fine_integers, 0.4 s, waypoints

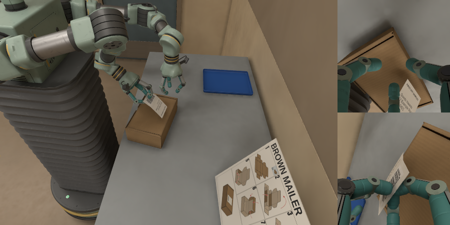R 457 -2 180, 75 -13 -65, -64 11 -76, 0, tips 0 -10 132, 4 2 133, -6 2 132. L 540 87 174, 0 0 -100, 99 -17 0, 42, tips 0 29 147, 25 -14 146, -25 -14 147. Base. Camera 632 -672 802, -9 69 -72, 99 14 0
45709,-164,17984,-15714,18696,-8675,0,0,-1000,13183,444,211,13278,-554,225,13244,53983,8729,17368,-24040,-20208,10,4152,0,2886,14659,2462,-1434,14639,-2532,-1399,14654,0,0,0

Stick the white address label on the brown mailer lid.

45895,-385,17858,-15722,18694,-8671,1968,0,784,11595,-2139,-1204,10384,1939,-1089,10443,54033,8645,17319,-24030,-20200,1,4197,0,2911,14667,2485,-1460,14649,-2567,-1408,14663,5,-10,2
